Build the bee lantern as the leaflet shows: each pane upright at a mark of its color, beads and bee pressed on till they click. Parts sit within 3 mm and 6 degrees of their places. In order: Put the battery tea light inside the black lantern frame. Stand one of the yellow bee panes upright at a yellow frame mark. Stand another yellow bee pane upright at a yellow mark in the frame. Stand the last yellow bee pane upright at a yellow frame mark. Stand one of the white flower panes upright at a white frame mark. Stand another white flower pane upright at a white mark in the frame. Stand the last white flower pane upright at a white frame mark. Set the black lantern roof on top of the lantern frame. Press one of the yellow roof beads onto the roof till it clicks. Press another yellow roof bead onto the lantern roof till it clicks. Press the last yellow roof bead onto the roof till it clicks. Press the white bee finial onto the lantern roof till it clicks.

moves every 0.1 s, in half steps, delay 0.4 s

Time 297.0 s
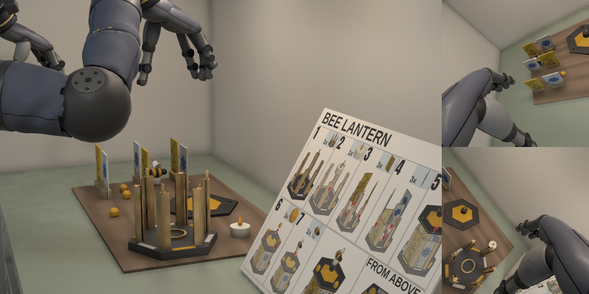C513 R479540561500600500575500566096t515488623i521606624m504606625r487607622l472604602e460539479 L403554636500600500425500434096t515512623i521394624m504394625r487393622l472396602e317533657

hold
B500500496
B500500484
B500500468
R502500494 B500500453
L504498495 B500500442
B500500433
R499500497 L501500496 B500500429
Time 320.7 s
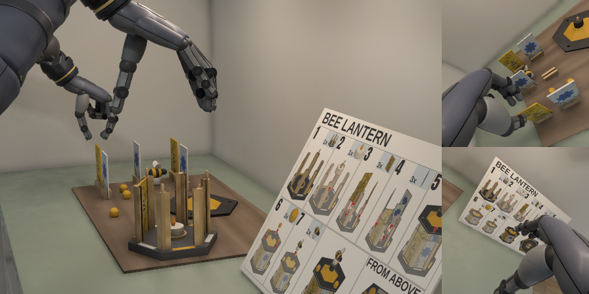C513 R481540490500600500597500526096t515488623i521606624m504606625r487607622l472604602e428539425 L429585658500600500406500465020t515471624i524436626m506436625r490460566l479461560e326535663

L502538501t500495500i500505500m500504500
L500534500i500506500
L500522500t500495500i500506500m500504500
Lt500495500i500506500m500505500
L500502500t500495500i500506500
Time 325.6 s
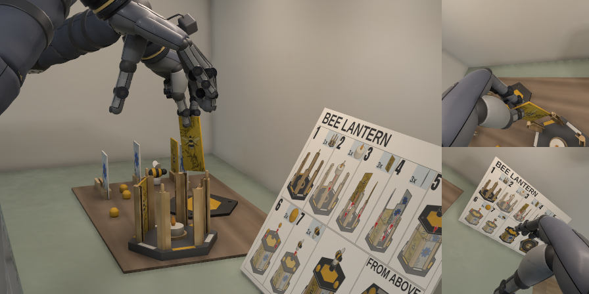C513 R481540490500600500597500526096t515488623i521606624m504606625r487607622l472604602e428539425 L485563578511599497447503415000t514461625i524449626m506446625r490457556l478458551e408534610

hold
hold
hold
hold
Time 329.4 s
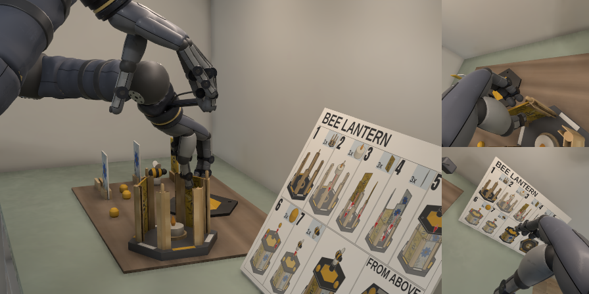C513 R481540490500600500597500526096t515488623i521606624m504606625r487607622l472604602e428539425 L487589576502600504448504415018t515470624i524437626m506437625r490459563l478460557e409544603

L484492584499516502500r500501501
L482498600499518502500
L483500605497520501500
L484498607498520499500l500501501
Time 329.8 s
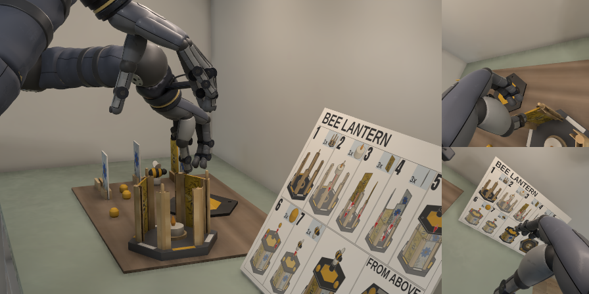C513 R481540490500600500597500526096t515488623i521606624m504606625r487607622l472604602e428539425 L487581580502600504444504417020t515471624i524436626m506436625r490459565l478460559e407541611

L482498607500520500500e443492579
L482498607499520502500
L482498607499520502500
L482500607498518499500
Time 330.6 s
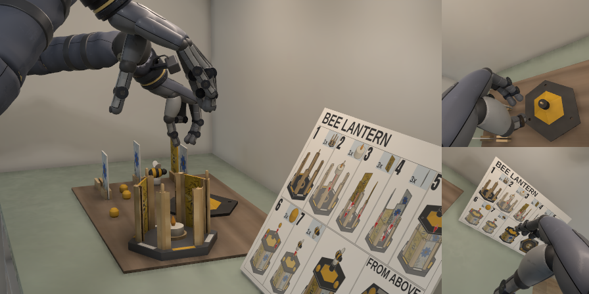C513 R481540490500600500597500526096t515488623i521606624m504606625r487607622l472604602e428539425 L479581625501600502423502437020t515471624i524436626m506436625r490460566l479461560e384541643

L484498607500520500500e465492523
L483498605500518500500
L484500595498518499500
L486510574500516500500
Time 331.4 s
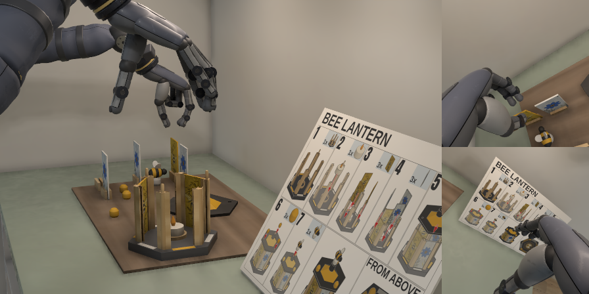C513 R481540490500600500597500526096t515488623i521606624m504606625r487607622l472604602e428539425 L472580670500600500408500461020t515471624i524436626m506436625r490460566l479461560e369539653

hold
hold
L500500500
L500504500
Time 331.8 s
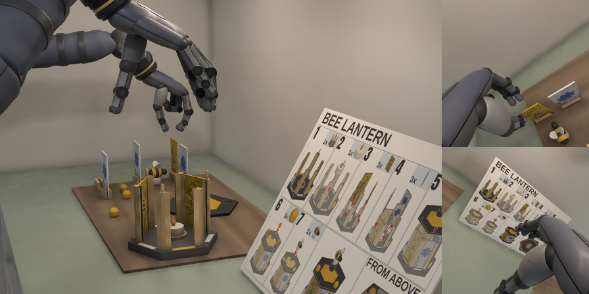C513 R481540490500600500597500526096t515488623i521606624m504606625r487607622l472604602e428539425 L471585674500600500407500465020t515471624i524436626m506436625r490460566l479461560e369541653

L501510498500502500500
L503520499
L504532501
L502538501t500495500i500506500m500505500
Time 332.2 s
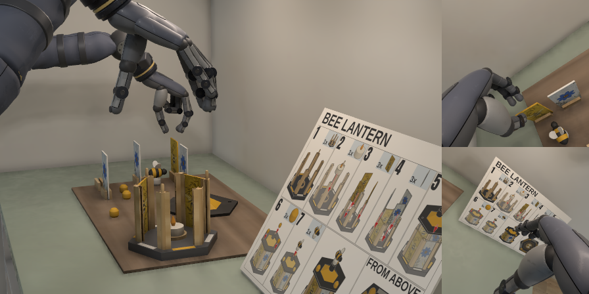C513 R481540490500600500597500526096t515488623i521606624m504606625r487607622l472604602e428539425 L471586674500600500407500464020t515471624i524436626m506436625r490460566l479461560e369541653

L500530500
L500518500i500506500m500506500
Lt500496500i500506500m500506500
Lt500496500i500506500m500506500
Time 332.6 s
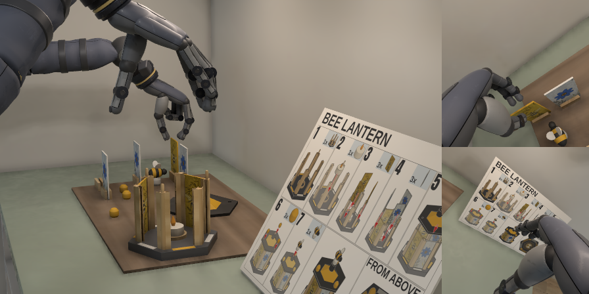C513 R481540490500600500597500526096t515488623i521606624m504606625r487607622l472604602e428539425 L471592674500600500406500465018t515470624i524437626m506437626r490460566l479461560e370544652

Lt500496500i500506500m500506500
Lt500496500i500505499m500505499
Lt500499500i500502499m500501499
L500494500t500495498i499503498m500502498r500500499l500499499
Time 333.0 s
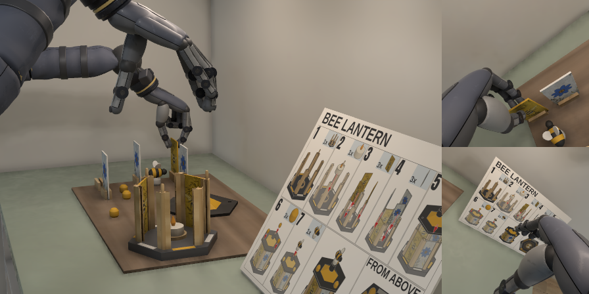C513 R481540490500600500597500526096t515488623i521606624m504606625r487607622l472604602e428539425 L471594674500600500406500465005t515464624i524445626m506445626r490460566l479461560e370545652

L500484500t501490496i499504498m499504498r500500497l501500497
L500466500500504500500t501488495i498505498
L499440497500510500500t501489496r500500497l501500497
L500418494500516500500m500505497r500500497l501500497e505464504
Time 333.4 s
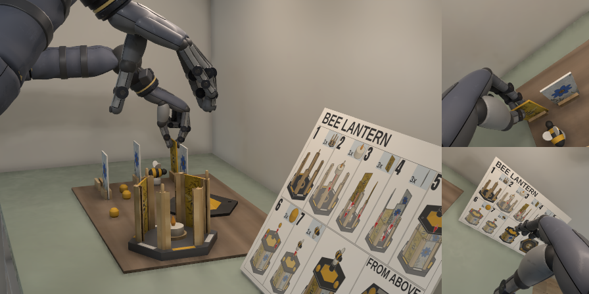C513 R481540490500600500597500526096t515488623i521606624m504606625r487607622l472604602e428539425 L471594674500600500406500465001t515463625i524448625m507447625r490460566l479461560e370545652

L500406483497526501500i499506498r500500497e508458501
L503406465497532501500r500500497l500500498
L507420438496534500500r500500497l500500498
L509442417496534500500
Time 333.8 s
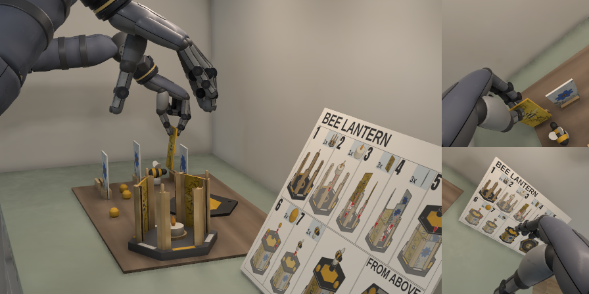C513 R481540490500600500597500526096t515488623i521606624m504606625r487607622l472604602e428539425 L472582674500600500404500472000t515461624i523447625m506447625r490460562l479461556e370540653

L509466405497534501500m499505498r500499498l500499498
L511480399497534501500
L511488395496536500500
L512492393496536500500r499499499l500499499e523498485
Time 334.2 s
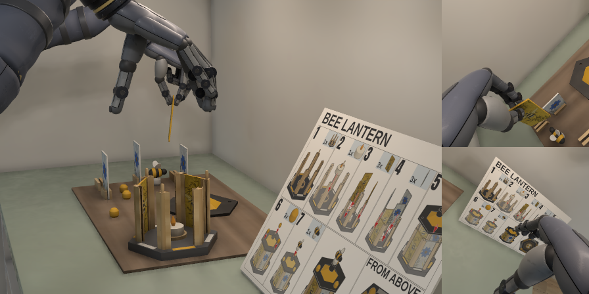C513 R481540490500600500597500526096t515488623i521606624m504606625r487607622l472604602e428539425 L473565662500600497400499496000t515461624i524448625m507447625r491461559l479461553e372534652

L511492395496534500500
L510490397496534500500
L511492395496534499500r500499499l500499499
L511494395496534499500
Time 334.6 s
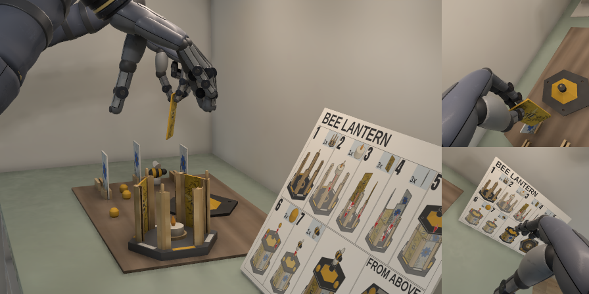C513 R481540490500600500597500526096t515488623i521606624m504606625r487607622l472604602e428539426 L475562639498600496403499522000t515461624i524448625m506447625r491460558l479460552e377535649

L511492395497534501500
L511490395497534501500r500498499e544496459
L511490395496534500500e543494457
L511492395496534500500e545492451
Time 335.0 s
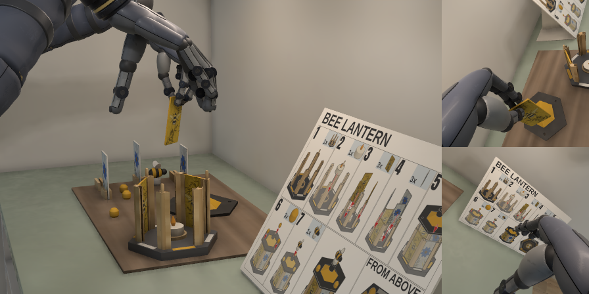C513 R481540490500600500597500526096t515488623i521606624m504606625r487607622l472604602e428540426 L478560616497600494411501546000t515461624i524448625m506447625r490458556l478458551e384535644

L511492395496534500500
L511492395496534499500
L511492395496534499500
L512490397498534499500
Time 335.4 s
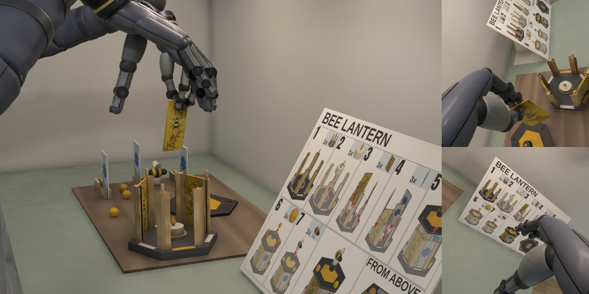C513 R481540490500600500597500526096t515488623i521606624m504606625r487607622l472604602e428539425 L480558593495600492426501568000t515461624i524448625m506447625r490457556l478458551e394534634

L510492397497534501500
L510494403497530501500
L507502421498526499500
L506510446498520499500
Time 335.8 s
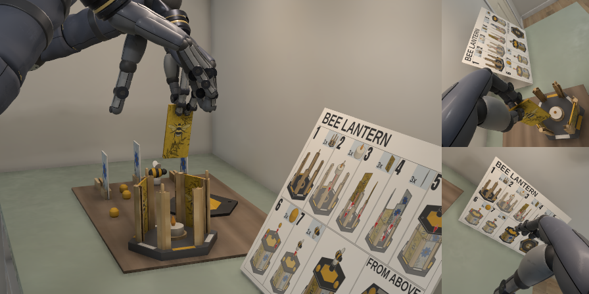C513 R481540490500600500597500526096t515488623i521606624m504606625r487607622l472604602e428539425 L483557571493599492446503584000t515461624i524448625m506447625r490457556l478458551e404533619

L503520475498512499500
L500522494498506499500
hold
hold
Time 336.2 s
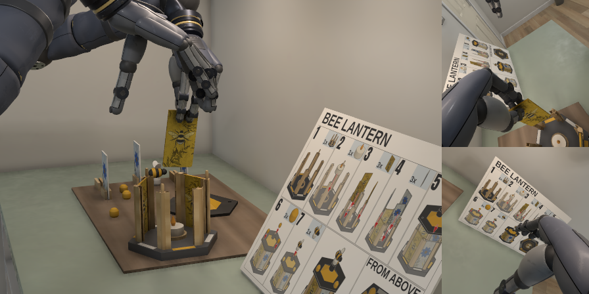C513 R481540490500600500597500526096t515488623i521606624m504606625r487607622l472604602e428539425 L485557553491599492464504593000t515461624i524448625m506447625r490457556l478458551e411531603

L500500500
hold
L500504500
L499508502494498498500
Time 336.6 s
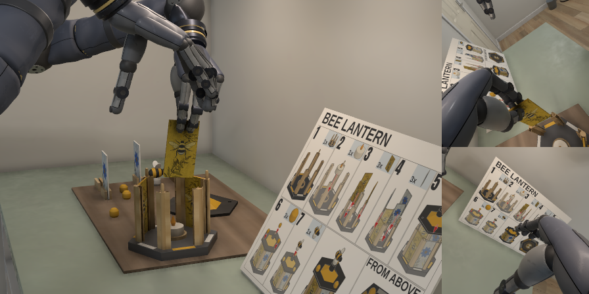C513 R481540491500600500597500526096t515488623i521606624m504606625r487607622l472604602e428539425 L485560553491599491466505594000t515461624i524448625m506447625r490457556l478458551e411532602

L499514504490496498500
L500516504490496498500e491518522
L501516503493498497500
L501514503
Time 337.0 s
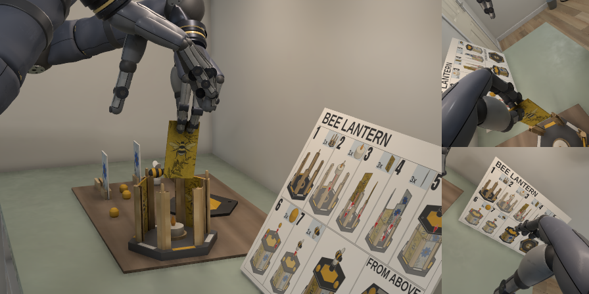C513 R481540490500600500597500526096t515488623i521606624m504606625r487607622l472604602e428539425 L485561552492599490466507594000t515461624i524448625m506447625r490457556l478458551e411533603

L500512500498500499500
L502508501
L500506500501500496500
L494506498503500493500
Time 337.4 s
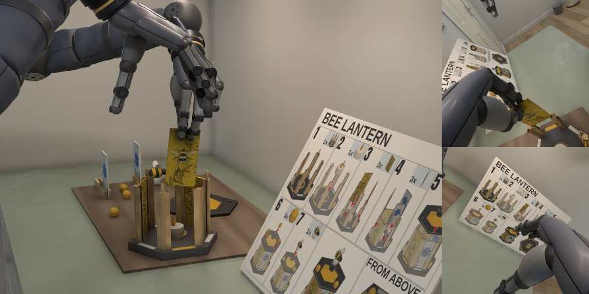C513 R481540490500600500597500526096t515488623i521606624m504606625r487607622l472604602e428539425 L485564553493599484464512593000t515461624i524448625m506447625r490457556l478458551e409537606

L488510497504500489500
L486512497503500486500
L486510497503500488500
L493506497
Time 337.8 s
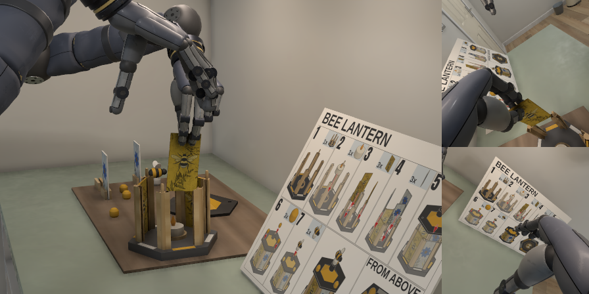C513 R481540490500600500597500526096t515488623i521606624m504606625r487607622l472604602e428539425 L485566553496599485465513593000t515461624i524448625m506447625r490457556l478458551e409539608

hold
hold
hold
L498508499
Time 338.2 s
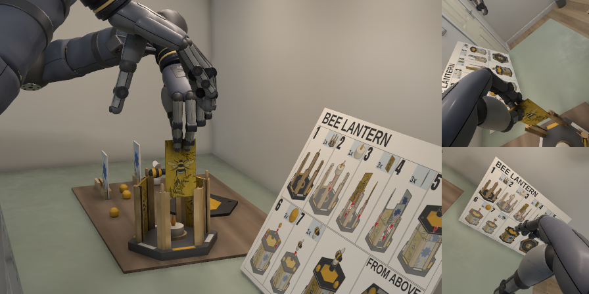C513 R481540490500600500597500526096t515488623i521606624m504606625r487607622l472604602e428539425 L483568552504599487466513593000t515461624i524448625m506447625r490457556l478458551e406542613

L498520499
L499540502
L499556502
L500566500
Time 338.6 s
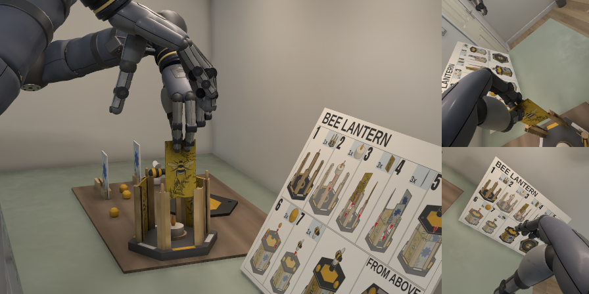C513 R481540490500600500597500526096t515488623i521606624m504606625r487607622l472604602e428539425 L483569552504599487466513593000t515461624i524448625m506447625r490457556l478458551e406543613

L500564500e494528500
L500552500e496520500
L500536500
L500526500
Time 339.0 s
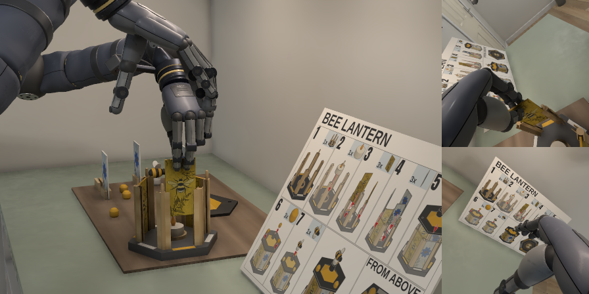C513 R481540490500600500597500526096t515488623i521606624m504606625r487607622l472604602e428539425 L483580552503599487466513593000t515461624i524448625m506447625r490457556l478458551e405549613

L500518500t501493498i499504499m500504498
L500510500t500498499i500502499m500502499
L500504500t500501500i500499500m500499500
Lt500502500i500498500m500498500
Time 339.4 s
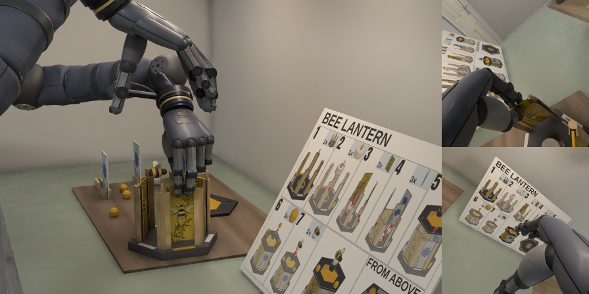C513 R481540490500600500597500526096t515488623i521606624m504606625r487607622l472604602e428539426 L483589552503599487466513593000t515461624i524448625m506447625r490457556l478458551e404552613

Lt500503500i500496500m500496500
Lt500504500i500495500m500495500
Lt500506500i500491500m500491500r500502504l500501504
L498500499t500504500m500493500l500501503
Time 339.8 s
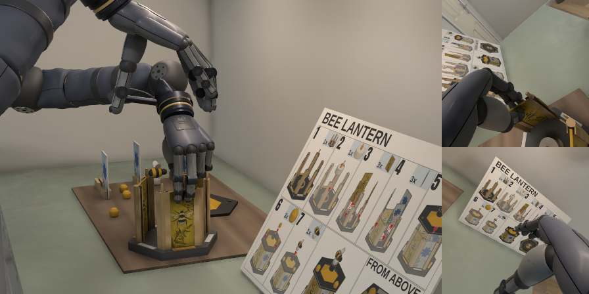C513 R481540490500600500597500526096t515488623i521606624m504606625r487607622l472604602e428539426 L483590552504599487466513593002t515463624i524447626m506446625r490457556l478458551e404553612

Lr500502507l501502506
L499500502r500500504l500501503
L499490502r500500504l500500503
L500478500t500502501i500499500m500499500l500500502
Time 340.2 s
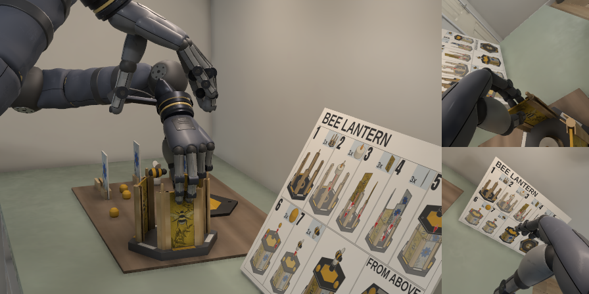C513 R481540490500600500597500526096t515488623i521606624m504606625r487607622l472604602e428539426 L483590552504599487466513593015t515469624i524439625m506438625r490458559l478459553e404553612

L500462500500496500500r500500502
L497452501502490501500i500499500r500500502
L491446518502480501500l501500501
L478448539501470503500r500501501
